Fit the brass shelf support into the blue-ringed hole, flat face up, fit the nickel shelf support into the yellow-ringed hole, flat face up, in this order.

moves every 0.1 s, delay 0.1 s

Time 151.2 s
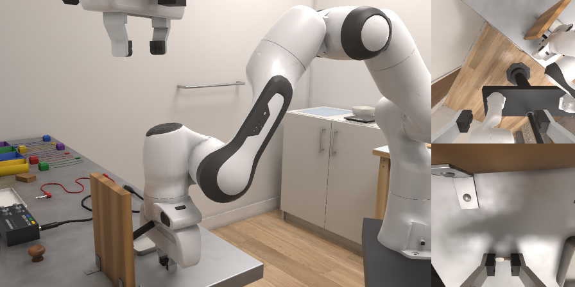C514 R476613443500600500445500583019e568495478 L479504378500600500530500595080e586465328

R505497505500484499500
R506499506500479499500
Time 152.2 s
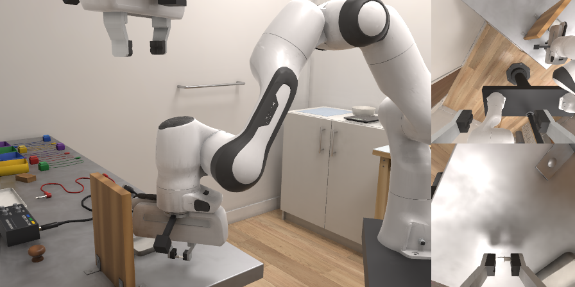C514 R482611449501600500403501524019e569491486 L479504378500600500530500595080e586465328

R500504500500498500514
hold
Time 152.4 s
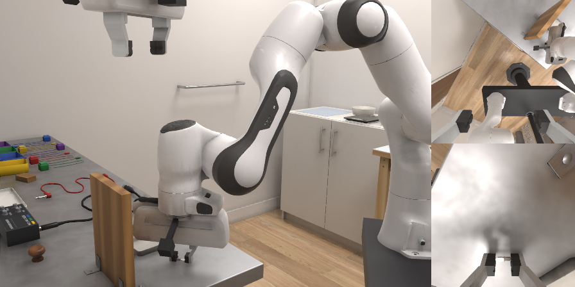C514 R483613449500600500402500521019e569491486 L479504378500600500530500595080e586465328

R500500500
hold
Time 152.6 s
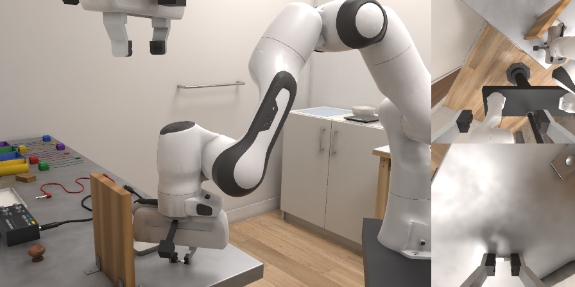C514 R483613449500600500402500520019e568491486 L478504378500600500530500595080e586465328

hold
hold
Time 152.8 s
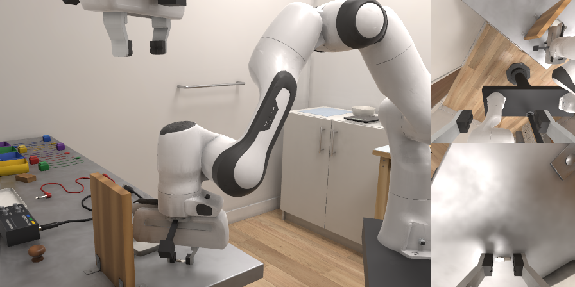C514 R483613449500600500402500520033e568491486 L479504378500600500530500595080e586465328

R500499500500501500500
R500493500500504500500
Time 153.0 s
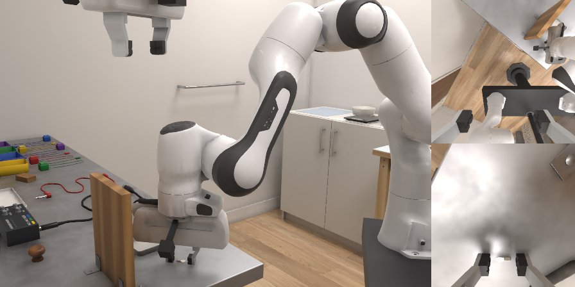C514 R483613449500600500402500520033e568491486 L479504378500600500530500595080e586465328

R501488500500508500500
R501490500500516500497
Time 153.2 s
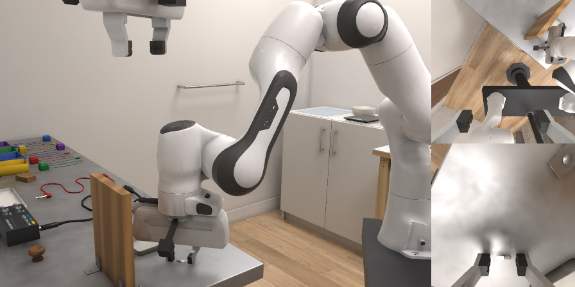C514 R483612449500600500403500522033e569491486 L478504378500600500530500595080e586465328

R501497500500524500500
R501499500500530500500
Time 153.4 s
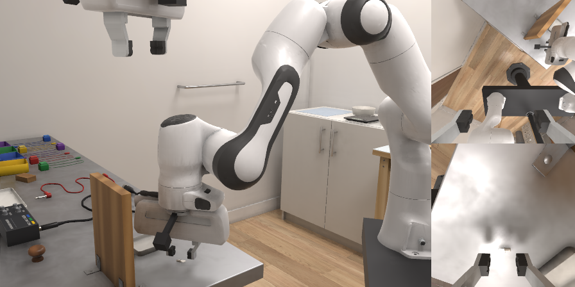C514 R483610449500600500406500534033e570489486 L479504378500600500530500595080e586465328

R502498499500533500500
R502498500500534500500
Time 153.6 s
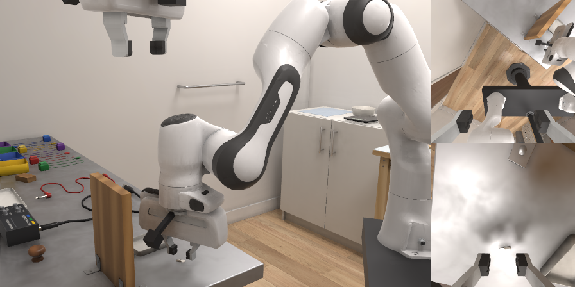C514 R483609449500600499417500555033e571489484 L479504378500600500530500595080e586465328

R501499500501535500494
R501499499501535500500
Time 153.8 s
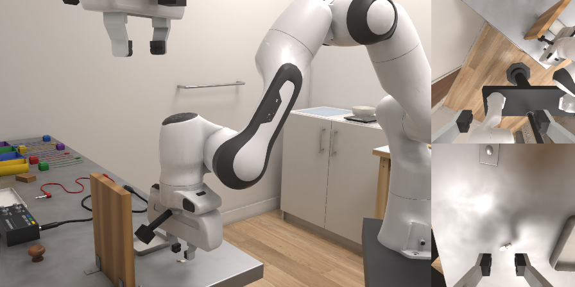C514 R484609449500600499435501576030e572488483 L479504378500600500530500595080e586465328

R502498499500534500500e506499489
R502498500500533500500
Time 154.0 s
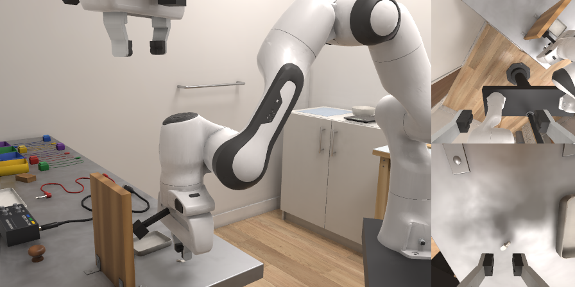C514 R484609449500600500458500591024e573488481 L479504378500600500530500595080e586465328

R502498499500531500496
R501499500500525500500
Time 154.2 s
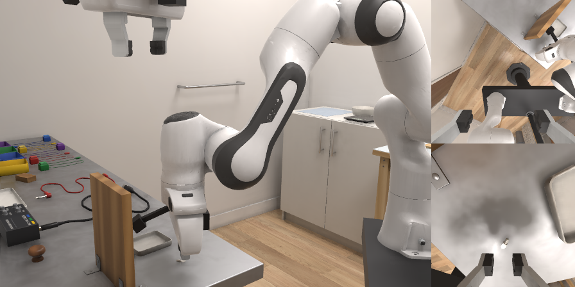C514 R484608449500600500484500599024e575488478 L479504378500600500530500595080e586465328

R501499500500520500500
R501500500500514500500
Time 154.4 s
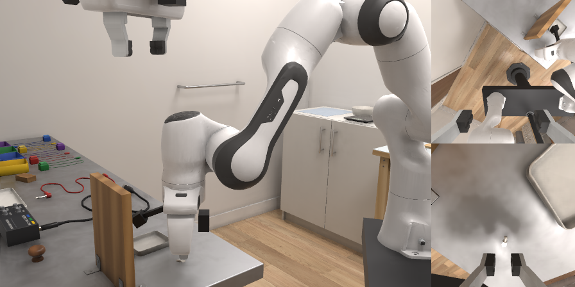C514 R485608449500600499504501600020e575488477 L479504378500600500530500595080e586465328

R501500499500508500500
R500500500501504500500
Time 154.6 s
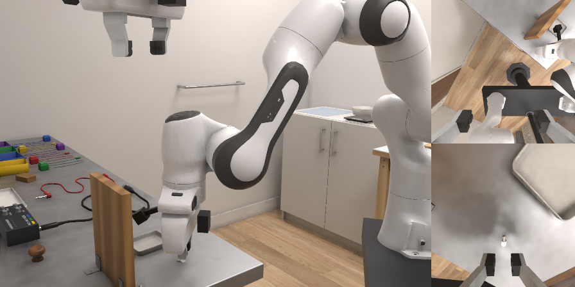C514 R485608448500600499517501599020e576488477 L479504378500600500530500595080e586465328

hold
hold
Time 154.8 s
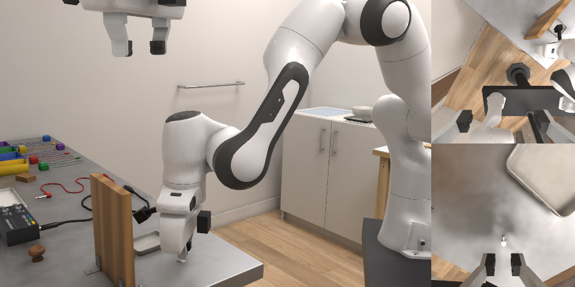C514 R485608449500600500520501598020e576488476 L479504378500600500530500595080e586465328

hold
R500504500500499500500
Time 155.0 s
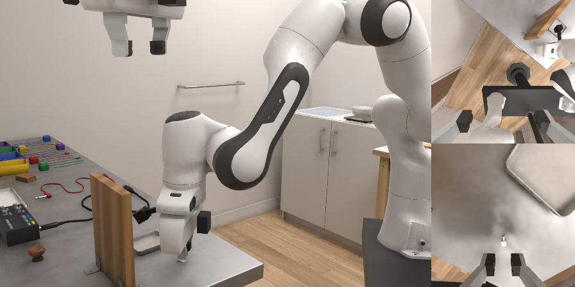C514 R485608449500600500520500598020e576488476 L479504378500600500530500595080e586465328

R500508501499498500500
R500511501
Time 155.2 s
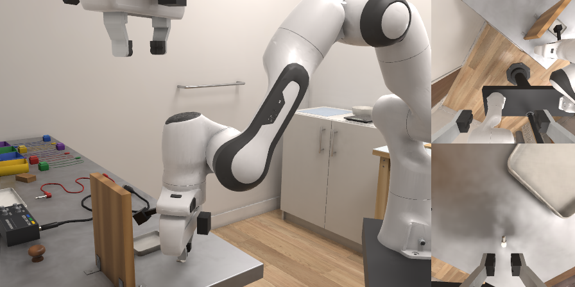C514 R485609448500600500519500598020e576488476 L479504378500600500530500595080e586465328

R499510501500499500500
R500508500
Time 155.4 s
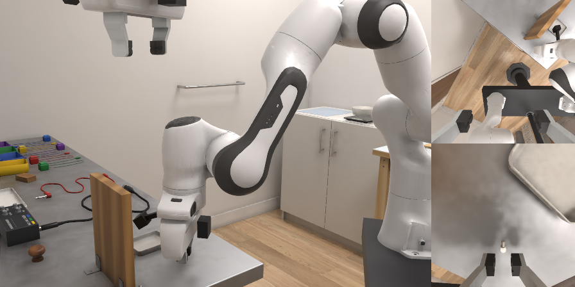C514 R485611449500600499518501598020e575489476 L479504378500600500530500595080e586465328

R500505501
hold
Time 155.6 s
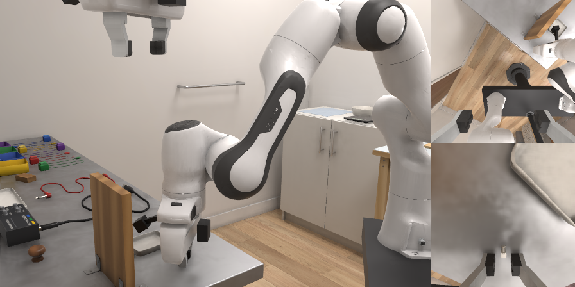C514 R485613449500600500518500598020e574490476 L479504378500600500530500595080e586465328

hold
R500500500500500500487
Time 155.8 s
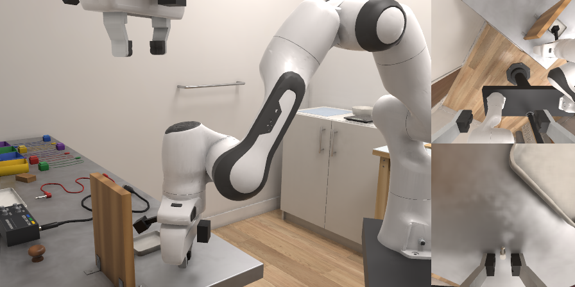C514 R485613449500600500518500598020e573490476 L479504378500600500530500595080e586465328

hold
hold
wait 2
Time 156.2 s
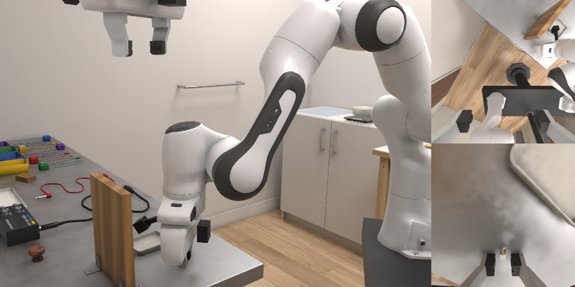C514 R485613449500600500518500598014e573490476 L479504378500600500530500595080e586465328

hold
R500500500500500500497
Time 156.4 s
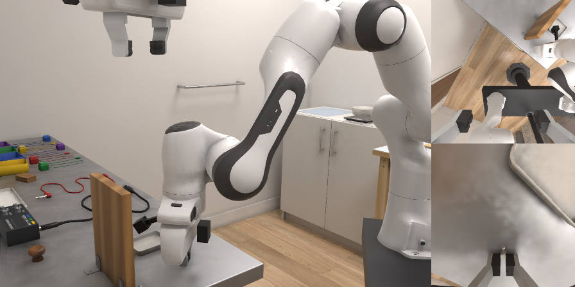C514 R485613449500600500518500598007e573490476 L479504378500600500530500595080e586465328

hold
hold
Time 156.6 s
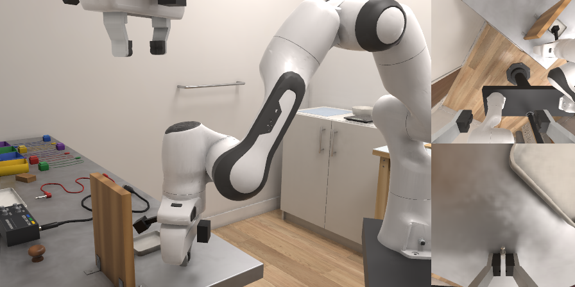C514 R485613449500600500518500598006e573490476 L479504378500600500530500595080e586465328

R500500500500500500504
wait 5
R500491500500497500500
R499481499500494500500
R497472497500489500500
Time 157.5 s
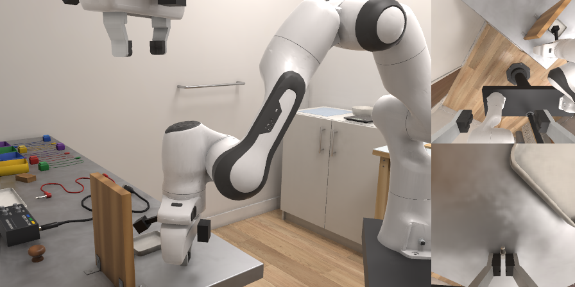C514 R485613449500600500517500599006e574490476 L478504378500600500530500595080e586465328

R494467495500485499500
R490460491500481500500
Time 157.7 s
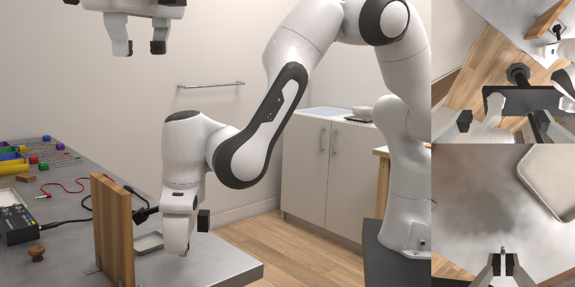C514 R485608449500600500511500599006e576487478 L479504378500600500530500595080e586465328

R486456489500477500500
R484456487500476500500
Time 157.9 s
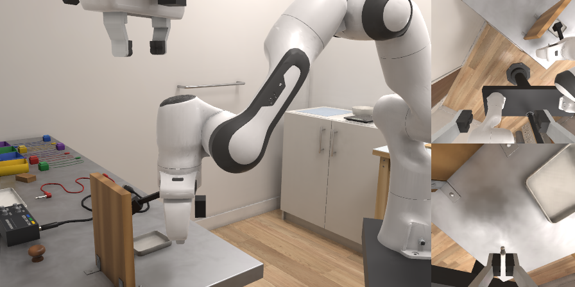C514 R483600447500600500498500600006e578484479 L479504378500600500530500595080e586465328

R482458486500477500500
R479463483500480500500
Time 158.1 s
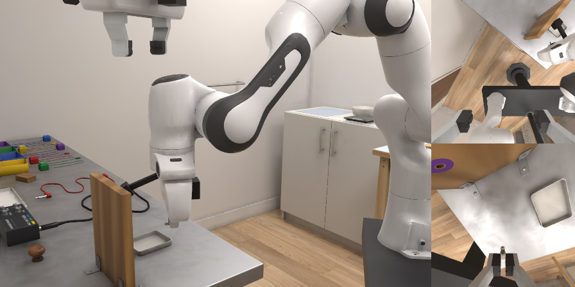C514 R479587444500600500474500597006e579483481 L479504378500600500530500595080e586465328

R476469482500483500500
R477482483500486499500
